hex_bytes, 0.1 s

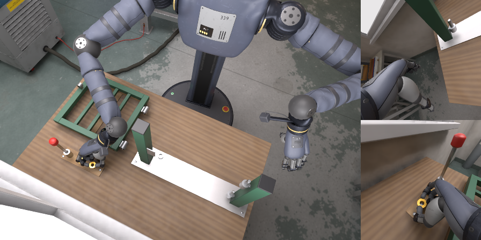R -285 939 254, -3 88 -47, -100 0 7, 11, tips 17 27 106, 18 63 108, 6 44 68, -10 40 60, -21 40 54. L 420 794 285, 22 95 22, -3 -22 98, 96, tips 15 12 123, 21 -106 124, 4 -106 125, -13 -107 122, -28 -104 102. Base. Camera 966, 6 89 45, 100 -6 0

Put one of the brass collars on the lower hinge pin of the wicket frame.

8C27B67508487ED754EB78048127FF8087E37F58008008008008008007FD8117F3800800800800800800000800800800800800800800800800800800800800800800800800800
